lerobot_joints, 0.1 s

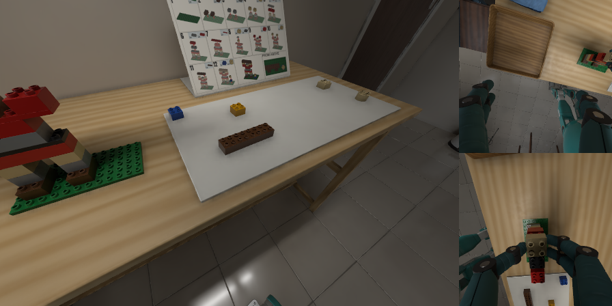R joints 114 12 -82 57 101 -85 81, 500 123 947, -1 0 -100, 97 -24 -1, 25, tips 0 -20 145, 12 22 146, -12 22 146. L joints 106 93 -67 96 -72 106 -60, 441 400 1124, 0 0 -100, 0 -100 0, 126, tips 0 75 145, 12 -74 147, -12 -74 147. Torso joints 454. Base. Head -39 46. Camera 169 -51 999, 54 -44 -72, -63 -78 0
{"right_j1.pos": 113.9, "right_j2.pos": 12.4, "right_j3.pos": -82.4, "right_j4.pos": 56.9, "right_j5.pos": 101.2, "right_j6.pos": -85.4, "right_j7.pos": 81.4, "right_grip.pos": 20, "right_thumb_x.pos": 0.0, "right_thumb_y.pos": -20.1, "right_thumb_z.pos": 144.8, "right_index_x.pos": 11.5, "right_index_y.pos": 22.4, "right_index_z.pos": 146.1, "right_middle_x.pos": -11.5, "right_middle_y.pos": 22.1, "right_middle_z.pos": 146.4, "left_j1.pos": 105.9, "left_j2.pos": 93.5, "left_j3.pos": -67.1, "left_j4.pos": 95.5, "left_j5.pos": -71.6, "left_j6.pos": 106.1, "left_j7.pos": -60.2, "left_grip.pos": 100, "left_thumb_x.pos": 0.0, "left_thumb_y.pos": 75.1, "left_thumb_z.pos": 145.4, "left_index_x.pos": 11.5, "left_index_y.pos": -74.0, "left_index_z.pos": 146.6, "left_middle_x.pos": -11.5, "left_middle_y.pos": -74.0, "left_middle_z.pos": 146.6, "t1.pos": 454.1, "forward.pos": 0.0, "left.pos": 0.0, "turn_left.pos": 0.0, "pan.pos": -38.9, "tilt.pos": 45.7}

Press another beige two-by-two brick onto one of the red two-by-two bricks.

{"right_j1.pos": 114.0, "right_j2.pos": 11.9, "right_j3.pos": -83.2, "right_j4.pos": 57.6, "right_j5.pos": 100.0, "right_j6.pos": -85.0, "right_j7.pos": 82.1, "right_grip.pos": 8, "right_thumb_x.pos": 0.0, "right_thumb_y.pos": 6.0, "right_thumb_z.pos": 132.8, "right_index_x.pos": 11.5, "right_index_y.pos": 0.5, "right_index_z.pos": 138.1, "right_middle_x.pos": -11.5, "right_middle_y.pos": -0.1, "right_middle_z.pos": 138.0, "left_j1.pos": 105.9, "left_j2.pos": 93.5, "left_j3.pos": -67.1, "left_j4.pos": 95.5, "left_j5.pos": -71.6, "left_j6.pos": 106.1, "left_j7.pos": -60.2, "left_grip.pos": 100, "left_thumb_x.pos": 0.0, "left_thumb_y.pos": 75.1, "left_thumb_z.pos": 145.4, "left_index_x.pos": 11.5, "left_index_y.pos": -74.0, "left_index_z.pos": 146.6, "left_middle_x.pos": -11.5, "left_middle_y.pos": -74.0, "left_middle_z.pos": 146.6, "t1.pos": 454.1, "forward.pos": 0.0, "left.pos": 0.0, "turn_left.pos": 0.0, "pan.pos": -38.8, "tilt.pos": 45.7}
